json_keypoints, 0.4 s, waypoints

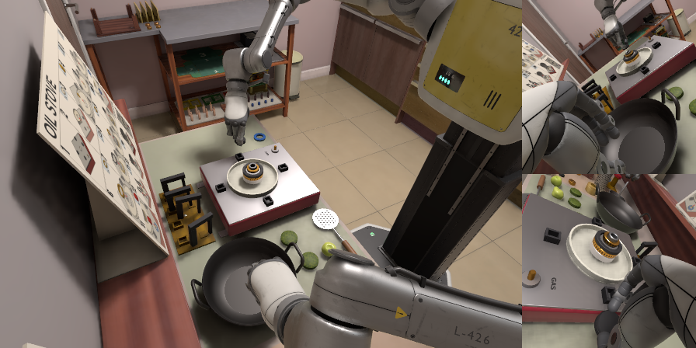R 505 -380 92, 0 0 -100, 51 86 0, 16, tips 16 28 122, 18 72 124, 7 49 67, -11 46 60. L 666 141 158, 0 -20 -98, 1 98 -20, 26, tips 15 -30 134, 25 -71 135, 7 -72 135, -11 -43 71. Base. Camera 799 350 699, -32 -64 -69, -90 44 1
{"right": {"points": [504.8, -380.3, 212.5, 495.6, -395.6, 92.5, 514.0, -364.7, 92.5], "thumb": [16.0, 28.2, 122.2], "index": [17.6, 71.8, 123.6], "middle": [6.8, 48.8, 67.3], "ring": [-10.8, 46.5, 59.7]}, "left": {"points": [666.9, 165.0, 275.5, 666.4, 163.0, 153.3, 666.2, 118.3, 162.6], "thumb": [15.1, -29.6, 134.0], "index": [25.4, -71.2, 135.3], "middle": [6.6, -71.6, 135.0], "ring": [-11.1, -43.3, 70.8]}, "base": [0.0, 0.0, 0.000]}

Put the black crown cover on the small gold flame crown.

{"right": {"points": [519.4, -294.2, 253.1, 514.4, -302.2, 133.1, 525.0, -284.5, 133.2], "thumb": [19.0, 51.4, 113.3], "index": [22.0, 49.8, 113.5], "middle": [6.8, 48.3, 67.0], "ring": [-10.8, 46.1, 60.1]}, "left": {"points": [666.8, 164.9, 275.6, 666.4, 163.1, 153.4, 666.2, 118.0, 162.7], "thumb": [15.3, -29.3, 133.5], "index": [25.4, -71.4, 135.4], "middle": [6.6, -71.8, 135.1], "ring": [-11.1, -43.3, 70.9]}, "base": [-0.1, 0.1, 0.000]}
